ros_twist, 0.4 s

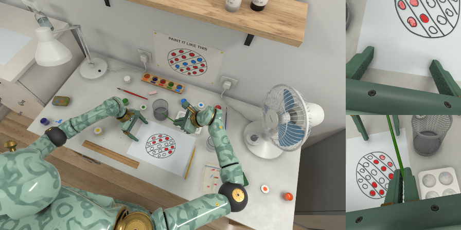R 573 -267 874, 9 66 -74, 99 -11 2, 5. L 536 -87 766, -11 -54 -84, -98 20 0, 96. Base. Camera 192 -323 1700, 45 9 -89, 22 -98 1

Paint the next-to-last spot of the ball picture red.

right_twist: {linear: {x: -0.263, y: 0.138, z: -0.031}, angular: {x: -0.22, y: -0.04, z: 1.22}}
right_gripper: {position: 0.000}
left_twist: {linear: {x: 0.000, y: 0.000, z: 0.000}, angular: {x: 0.00, y: 0.00, z: 0.00}}
left_gripper: {position: 0.096}
cmd_vel: {linear: {x: 0.000, y: 0.000}, angular: {z: 0.000}}
